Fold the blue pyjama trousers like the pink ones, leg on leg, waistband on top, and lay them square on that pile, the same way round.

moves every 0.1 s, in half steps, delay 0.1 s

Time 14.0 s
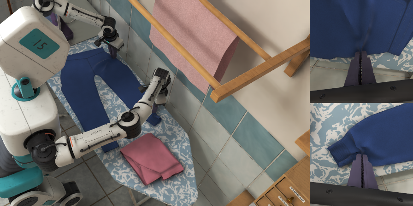C554 R544842481501600501477500597002e513770411 L489841565513598518418500557003e408754551

R476462485501494498500 L475464484497506501500
R473460483501492498500 L474460481500508500500
R470460479499492497500 L470460479500510500500
R469460478499492497500 L469460478499510502500
R466458479502492497500e501466462 L468460480499510502500
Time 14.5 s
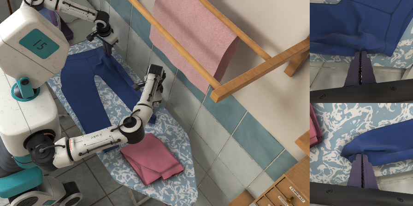C554 R537831476504600501471500596002e514763401 L482831560514598516423501563003e398749552

R464460478502492497500 L466460479500512500500
R463462475500490496500 L463462475500512500500
R463468475500490496500 L463468475499512502500
R463474475502490497500 L464474478499514502500
R463478475501488498500 L464478478499514502500
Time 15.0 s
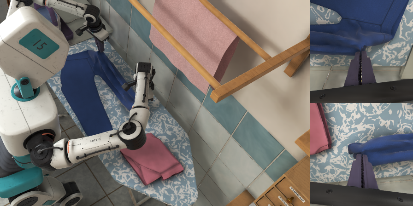C554 R527821469509600504462499593002e514756391 L472820554516598514430501572003e386746552

R464480473499488497500 L463480475499514502500
R466484474499488497500 L463484475500514500500
R465488476501488498500e496486470 L464486478500512500500
R467490477501488498500 L468490480499512502500
R470492479501490498500 L472492480499512502500
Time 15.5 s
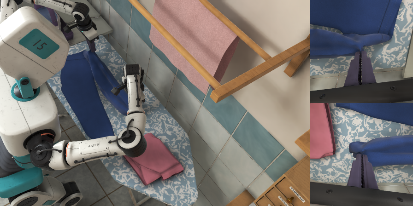C554 R517816462511599507452500588002e514752382 L462816547518598512440501580003e376747553

R474494481501490498500 L474494481500512500500
R477496483500492500500 L476496485500510500500e479514504
R487498490 L486498492
R497500498500498500500 L497500498499502502500
hold
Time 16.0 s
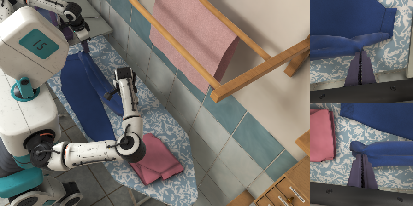C554 R511815458512599508447500585002e514752378 L457814544519598511446501584003e371749553

hold
hold
hold
hold
hold
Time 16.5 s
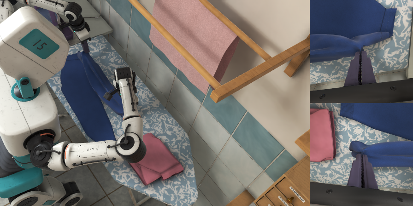C554 R511815458512599508446499584002e514752378 L457814543518598510447501585003e371749553

hold
hold
hold
hold
hold
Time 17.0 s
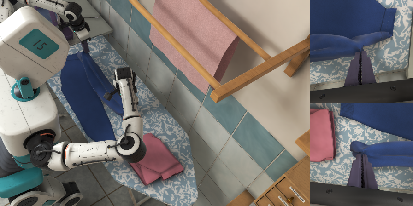C554 R511815458512599508446499584002e514752378 L457814543518598510447501585003e371749553

hold
hold
hold
hold
hold
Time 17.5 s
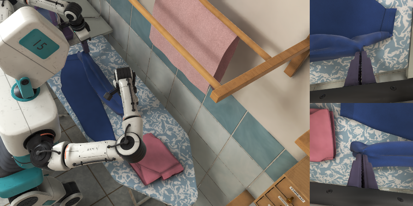C554 R511815458512599508446499584002e514752378 L457814543518598510447501585003e371749553

hold
hold
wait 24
R497500496503500495500 L498500499505500496500
R496500495507498488500 L495498497508502490500
R492500493510498483500 L491498495508502486500
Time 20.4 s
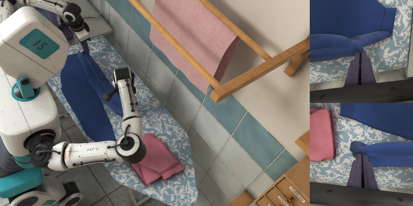C554 R511815458516598511446500584002e513752377 L456814543521597513447500585003e369749553

R490500492512498482500 L491498495508502486500
R493500492512496482500 L491498495510502485500
R493500492512498482500 L492498493510502485500
R492500493510498483500 L494498494510502487500
R493498496508498486500 L495500497508502490500
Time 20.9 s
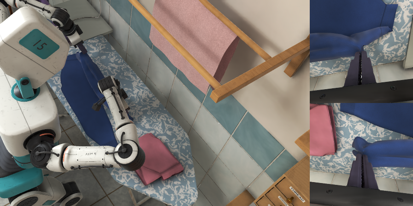C554 R509815456533592523444500583002e512751370 L454814542535591521448500586003e360755554

L497500498
hold
hold
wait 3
R499500497
hold
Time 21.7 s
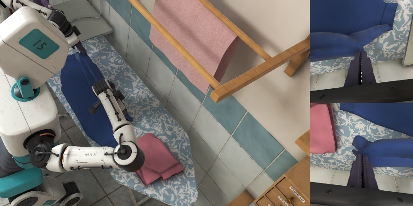C554 R508815456535590524444500583002e512751369 L454814541537590523449499586003e359756554

hold
R500500500
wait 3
R502500501 L502500501 B499500500
R503500502 L503500502 B497500500
R505500503501500498500 L504500505 B496500500
R507500504e497494501 L506500506501500498500 B496500500
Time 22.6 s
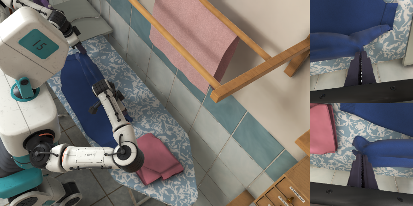C554 R508815455536590524444500583002e511751369 L454814541537590523449499586003e359756553

R510500506 L510500506 B495500500
R512500507 L512500507 B493500500
R514500508 L514498508 B492500500
R515500510 L516498509 B491500500
R517500511 L517500511 B490500500
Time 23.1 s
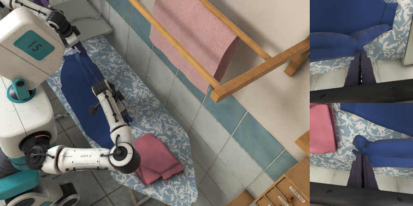C554 R508815455536590524444500583002e508751368 L454814542537590523449499586003e358754551

R519500511 L518500512 B488500500
R521500512 L521500512 B488500500
R523498513 L521500512 B487500500
R524500514 L524500514 B486500500
R524500514 L524500514e520498502 B486500500
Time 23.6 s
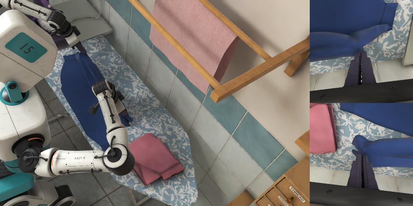C554 R508815455536590524444500583002e503752366 L454814541537590523449500586003e357751548

R524498514 L524498515 B485500500
R525500516 L527500517 B484500500
R527500517 L527498517 B484500500
R528500516 L527498517 B484500500
R530500517e500498512 L528500516 B484500500
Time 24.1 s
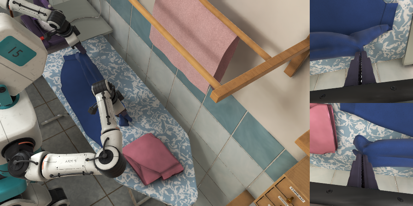C554 R508815455536590524444500583002e496754365 L454814542537590523449499586003e355749543

R527500517 L528500516 B484500500
R527498517 L527500517 B483500500
R528500516 L527500517 B483500500
R528498516 L528498516 B484500500
R527498517 L528498516 B484500500
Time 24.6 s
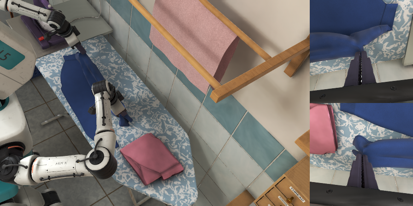C554 R508815455536590524444500583002e489754364 L453814541537590523449500586003e354748538

R527500517 L527500517 B484500500
R526500515 L525500516 B485500500
R524500514 L524498514 B486500500
R524500514 L524500514 B486500500
R523500513 L522500514 B486500500
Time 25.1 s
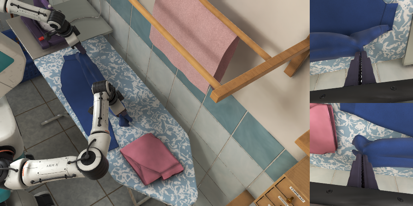C554 R508815455536590524444500583002e482756364 L454814541537590523449499586003e354747533

R520500513e498498515 L520500513 B487500500
R520500513e498496515 L519500511 B489500500
R519500511 L519500511 B490500500
R516500509 L517500511 B490500500
R514498508 L513500510 B491500500
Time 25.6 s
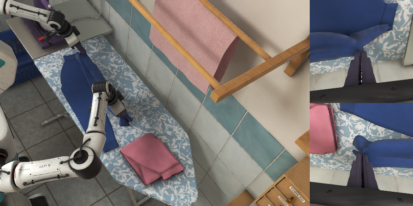C554 R508815455536590524444500583002e477756364 L453814541537590523449500586003e353747529

R512498507 L512498507e511508501 B492500500
R512500507 L512500507 B494500500
R510500506 L508502507 B495500500
R507500504 L506500506 B496500500
R503500502
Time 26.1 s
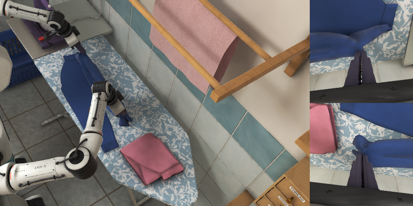C554 R508815455536590524444500583002e474757364 L453814541537590523449500586003e353748527

R502500501 L503498499 B499500500
L502500501
hold
hold
hold
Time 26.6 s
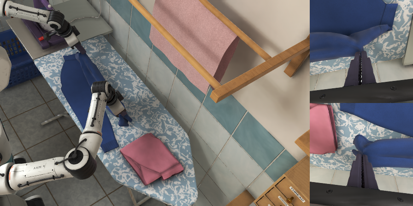C554 R508815455536590525444500583002e474757364 L453814541537590523449500586003e353748527

hold
hold
hold
hold
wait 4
R498502499505500491500 L498502499505500491500
